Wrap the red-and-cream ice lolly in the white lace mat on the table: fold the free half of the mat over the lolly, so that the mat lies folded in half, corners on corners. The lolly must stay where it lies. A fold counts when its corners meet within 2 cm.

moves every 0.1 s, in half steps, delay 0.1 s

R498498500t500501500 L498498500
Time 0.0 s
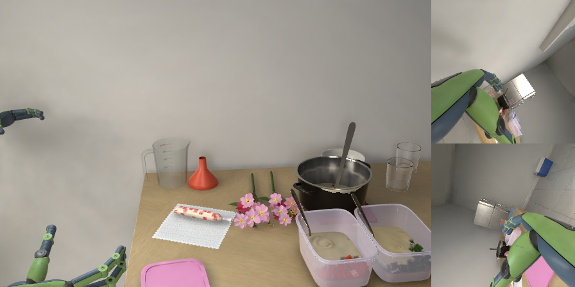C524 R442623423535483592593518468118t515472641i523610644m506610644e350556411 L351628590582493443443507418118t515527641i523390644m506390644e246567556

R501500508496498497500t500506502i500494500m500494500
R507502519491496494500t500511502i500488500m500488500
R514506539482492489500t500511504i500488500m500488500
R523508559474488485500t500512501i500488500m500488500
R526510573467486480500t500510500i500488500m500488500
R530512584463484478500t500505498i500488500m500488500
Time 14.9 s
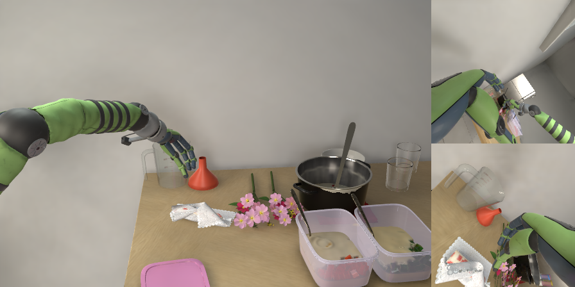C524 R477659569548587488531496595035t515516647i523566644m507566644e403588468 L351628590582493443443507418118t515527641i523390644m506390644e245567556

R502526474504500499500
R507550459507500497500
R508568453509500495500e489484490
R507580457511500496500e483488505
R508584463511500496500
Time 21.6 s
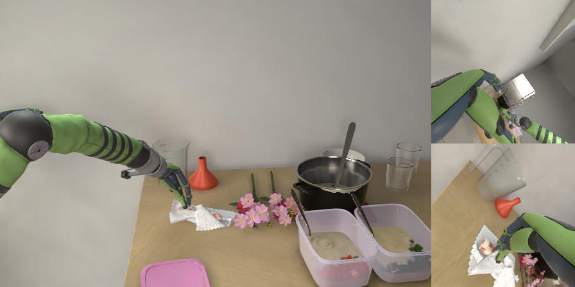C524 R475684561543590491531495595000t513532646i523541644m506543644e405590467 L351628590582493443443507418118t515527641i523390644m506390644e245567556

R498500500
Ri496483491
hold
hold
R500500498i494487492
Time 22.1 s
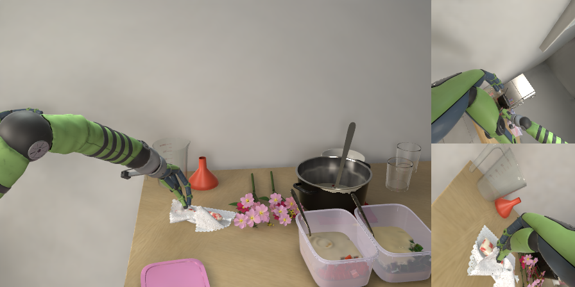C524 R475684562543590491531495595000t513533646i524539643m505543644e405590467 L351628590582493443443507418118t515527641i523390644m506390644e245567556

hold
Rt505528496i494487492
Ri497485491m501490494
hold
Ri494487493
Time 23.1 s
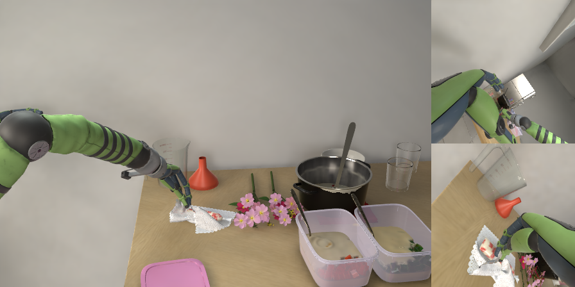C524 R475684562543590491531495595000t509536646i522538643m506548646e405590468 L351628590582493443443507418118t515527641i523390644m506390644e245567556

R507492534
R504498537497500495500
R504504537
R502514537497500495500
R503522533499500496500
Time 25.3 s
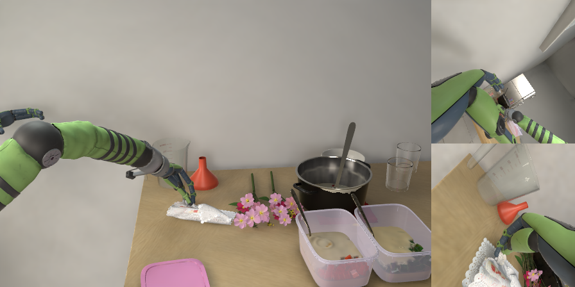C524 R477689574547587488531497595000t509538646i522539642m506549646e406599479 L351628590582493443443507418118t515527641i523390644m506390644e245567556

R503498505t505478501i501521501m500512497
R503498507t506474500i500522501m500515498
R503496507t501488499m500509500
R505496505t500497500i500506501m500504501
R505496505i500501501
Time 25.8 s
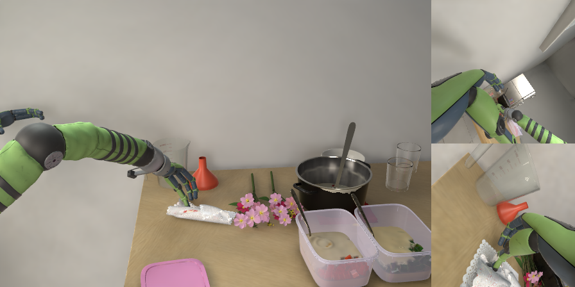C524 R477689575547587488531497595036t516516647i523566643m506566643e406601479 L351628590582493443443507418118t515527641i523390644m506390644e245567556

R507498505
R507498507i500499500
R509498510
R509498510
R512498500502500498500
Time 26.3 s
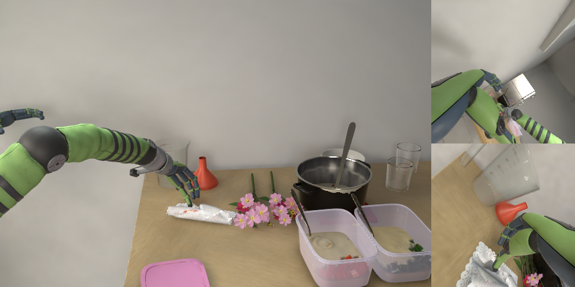C524 R479689577547587488531497595035t515515647i523566644m506566644e407603480 L351628590582493443443507418118t515527641i523390644m506390644e245567556

R518498489505500497500
R524498480507500497500
R527498474507500497500
R529498472507500497500e500492490
R531498473507500495500e499494494
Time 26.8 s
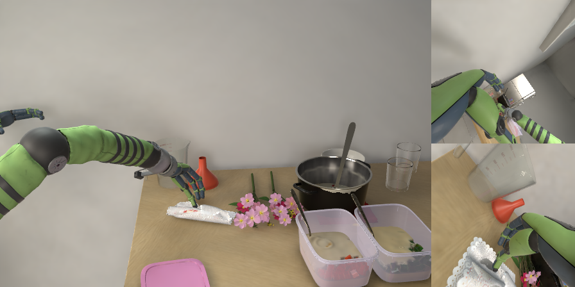C524 R484689574549587491531493595035t515515647i523566644m506566644e408602478 L351628590582493443443507418118t515527641i523390644m506390644e245567556

R532498477507500495500e501498494
R534498479507500497500e507504493
R536500482507500497500e509506493
R537498484507500497500
R536498490
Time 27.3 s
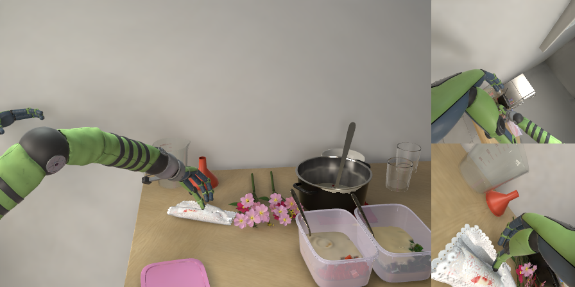C524 R491689570551586495531488594035t515515647i523566644m506566644e409602477 L351628590582493443443507418118t515527641i523390644m506390644e245567556

R537498494
R537500498
R535500500
R532500503
R530500505
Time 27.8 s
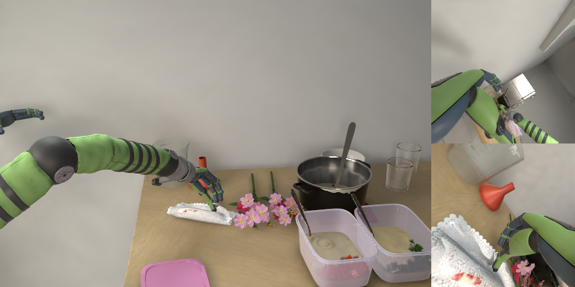C524 R499689570551586496531487594035t515515647i523566644m506566644e414608475 L351628590582493443443507418118t515527641i523390644m506390644e245567556

R519500505
hold
hold
hold
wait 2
R498482498
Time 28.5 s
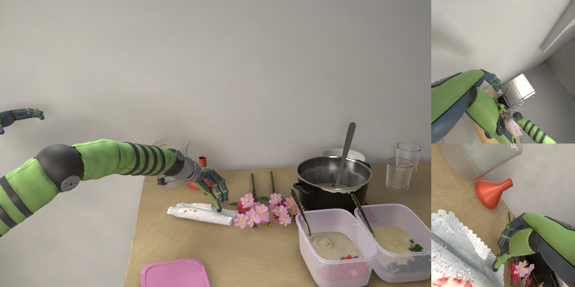C524 R501690571551586496531486594035t515515647i523566644m506566644e416611475 L351628590582493443443507418118t515527641i523390644m506390644e245567556

R496462497
R488430496
R479408494
R463394490
R449394487e468430472
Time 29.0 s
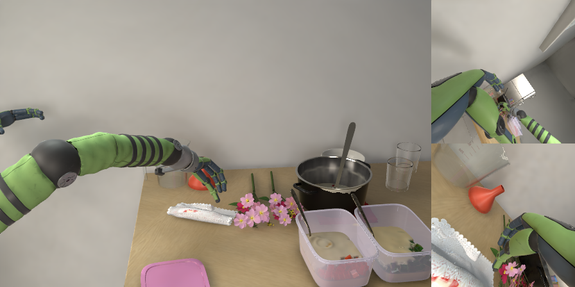C524 R499677570551586496530486594035t515515647i523566644m506566644e415605471 L351628590582493443443507418118t515527641i523390644m506390644e245567556

R435402487
R432414484
R438434485
R449452487
R469472493
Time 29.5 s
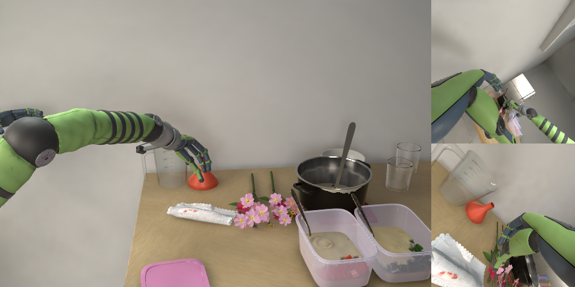C524 R487661568552586496530486594035t515515647i523566644m506566644e407591465 L351628590582493443443507418118t515527641i523390644m506390644e245567556

R483486495
hold
hold
hold
hold
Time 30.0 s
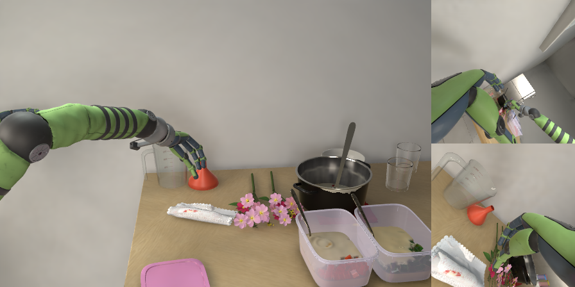C524 R485659567551586496530486594035t515515647i523566644m506566644e406589464 L351628590582493443443507418118t515527641i523390644m506390644e245567556

hold
hold
hold
hold
hold
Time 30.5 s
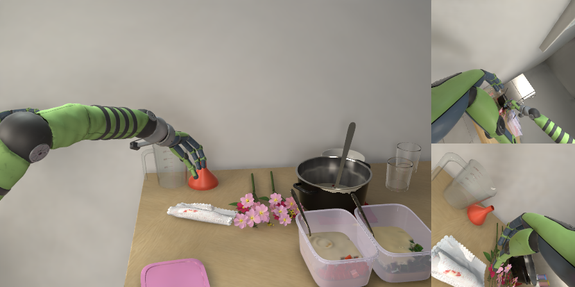C524 R485659567551586496530486594035t515515647i523566644m506566644e406589464 L351628590582493443443507418118t515527641i523390644m506390644e245567556

done
